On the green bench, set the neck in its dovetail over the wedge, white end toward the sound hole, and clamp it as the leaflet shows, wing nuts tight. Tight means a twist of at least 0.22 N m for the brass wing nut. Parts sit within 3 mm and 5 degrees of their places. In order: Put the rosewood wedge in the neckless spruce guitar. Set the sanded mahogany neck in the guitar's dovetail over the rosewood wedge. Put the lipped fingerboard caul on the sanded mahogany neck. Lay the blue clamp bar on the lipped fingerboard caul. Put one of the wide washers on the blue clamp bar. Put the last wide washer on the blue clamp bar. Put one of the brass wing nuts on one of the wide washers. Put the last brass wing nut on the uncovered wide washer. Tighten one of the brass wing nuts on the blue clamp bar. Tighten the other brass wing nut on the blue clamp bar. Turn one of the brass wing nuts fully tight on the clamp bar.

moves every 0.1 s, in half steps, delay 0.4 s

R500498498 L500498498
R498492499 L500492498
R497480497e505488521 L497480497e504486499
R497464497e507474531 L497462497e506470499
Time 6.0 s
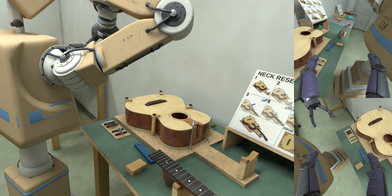C521 R463539461482583553598513513126t500426646i500574647e519502397 L418573516566540436440477424126t500575646i500426647e321565549

R498450499e505462530 L500448498e508458500
R500442498e498454517 L500442498e509456502
R499446496e498454509 L498446499e507458503
R499454496e500456502 L497452497e506460501
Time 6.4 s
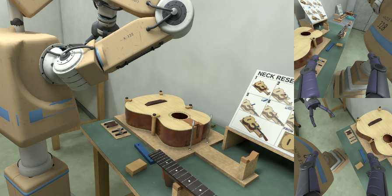C521 R463535461482583553598513513126t500426646i500574647e519500400 L418569516566540436440477424126t500575646i500426647e322562549

R497458497e500458502 L499458496e506462499
R498464499e502464501 L500464498e503464497
R500480498e504476501 L500478498e501476498
R500492498
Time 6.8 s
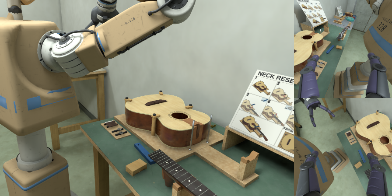C521 R463525461482583553598513513126t500426646i500574647e519490402 L418559516566540436440477424126t500575646i500426647e323553549

hold
hold
hold
hold
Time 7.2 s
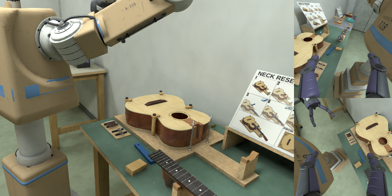C521 R463520461482583553598513513126t500426646i500574647e519485402 L418554516566540436440477424126t500575646i500426647e323548549

B498497494
B493490479
R500498492 B487481461
L503496487 B481475447
B478470437
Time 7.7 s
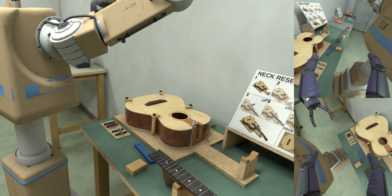C521 R463520461482583553598513513126t500426646i500574647e519485401 L418554516565540436439477424126t500575646i500426647e324548549

B476468433
B477470436
B481475447
B487481461
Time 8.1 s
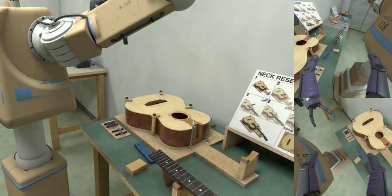C521 R468520443488583555599513501126t500426646i500574647e516485372 L430554503557540429431477432126t500575646i500426647e343548546

B493491481
hold
hold
hold
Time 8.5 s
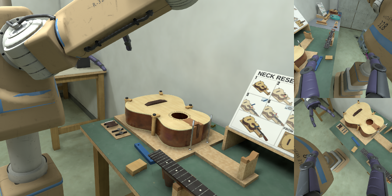C521 R472520415498583556598513485126t500426646i500574647e508485343 L444554481545540420420477444126t500575646i500426647e363548540

hold
hold
hold
hold
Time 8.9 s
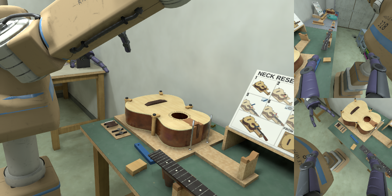C521 R471520414499583556598513483126t500426646i500574647e507485341 L445555480543540419419477446126t500575646i500426647e365548540

hold
L509518512502488500500t500491500i500510500
L520540524504476499500t500488500i500512500
L526554533505468497500t500489500i500511500
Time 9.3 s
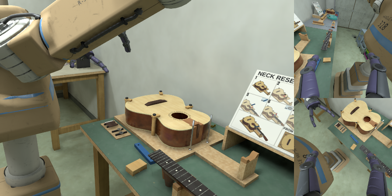C521 R471520413499583556598513483126t500426646i500574647e507485340 L445554479543540419419477446126t500575646i500426647e365548540

L527562539506462499500t500491500i500511500
L528568541508460498500t500493500i500511500
L526568541508460498500t500494500i500511500
L522566542508460498500t500495500i500511500
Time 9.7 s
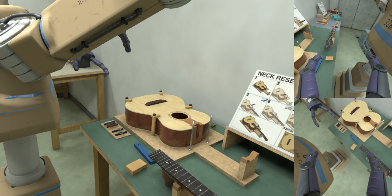C521 R471520413499583556598513483126t500426646i500574647e507485341 L448560483551541425425478437112t500565646i500436647e360551538

L518568543508458500500t500494500i500504500
L514568542508458500500t500493500i500504500
L509566541508458500500i500500499
L508566541506458501500i500512499
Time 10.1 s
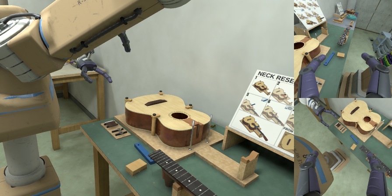C521 R471520413499583556598513483126t500426646i500574647e507485341 L455574492570543443444482419092t500556646i500448647e352557534

L504568542506458501500i500502500
L502568543507458503500t500498499
L497566542509458502500
L493566543509458502500t500498500
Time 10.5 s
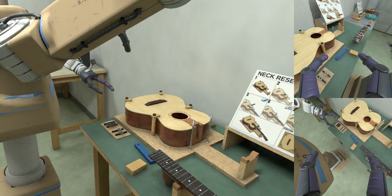C521 R471520413499583556598513483126t500426646i500574647e507485341 L458588502582546467470486406080t500549646i500453647e345564528

L490568543507458503500i500499500
L486570544507458504500
L483566543505460505500
L479568544505458505500
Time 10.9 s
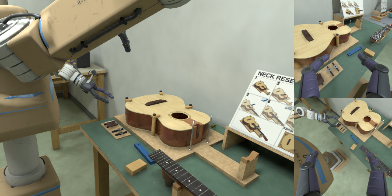C521 R471520413499583556598513483126t500426646i500574647e507485341 L458603512587548493498490401076t500547646i500455647e340572517

L475566545507458504500e509536434
L471568544507458504500
L469566544505460505500
L472558537503466505500
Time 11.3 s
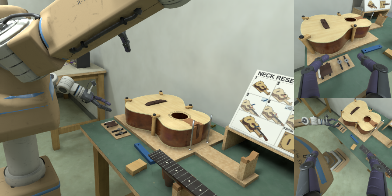C521 R471520413499583556598513483126t500426646i500574647e507485341 L456617522584551519526494403075t500546646i500454647e339581504

L479546525503474503500
L489532513
L495520505502494500500
L498508500
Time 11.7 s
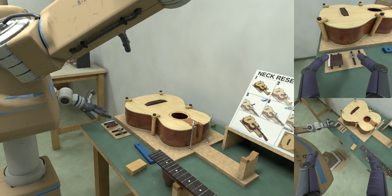C521 R471520413499583556598513483126t500426646i500574647e507485341 L450632532573553543551498414075t500546646i500454647e342586493

hold
hold
L498498500
hold
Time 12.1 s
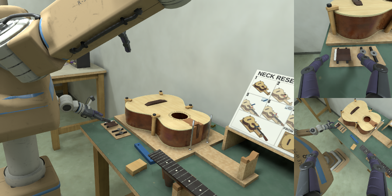C521 R471520413499583556598513483126t500426646i500574647e507485341 L448638534569553549558500419075t500546646i500454647e345588489

hold
hold
hold
L498496499
hold
L498496499
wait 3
L510496510
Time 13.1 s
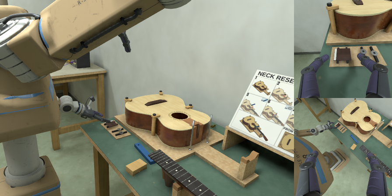C521 R471520413499583556598513483126t500426646i500574647e507485341 L448638534569553549558500419075t500546646i500454647e345588489

L523496521
L528496524
L523496521
L516496515
L509496510
hold
